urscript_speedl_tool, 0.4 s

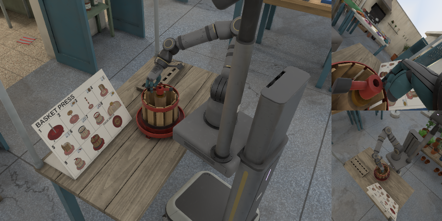R -67 887 1027, -17 96 -20, -63 -26 -73, 0, tips 18 37 67, 15 40 104, 5 37 62. Base. Camera 1108, 0 70 71, 100 0 0

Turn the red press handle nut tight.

speedl(in_tool([0.042, -0.128, -0.033, 0.00, 0.00, 0.00]), a=5)
rq_move(255)
set_thumb([0.000, 0.000, 0.000])
set_index([-0.002, 0.003, 0.001])
set_middle([0.000, 0.000, 0.000])
set_base([0.000, 0.000, 0.000])
